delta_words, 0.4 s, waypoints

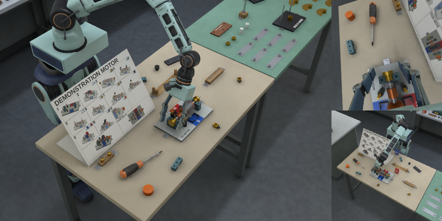R 22 1240 1177, -26 90 -34, -79 0 61, 74. Base. Camera 1301, 0 71 71, 100 0 0

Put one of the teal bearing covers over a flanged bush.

R right 3 up 36 near 16 tipaway 4 ccw 9 tipright 2 B500500500
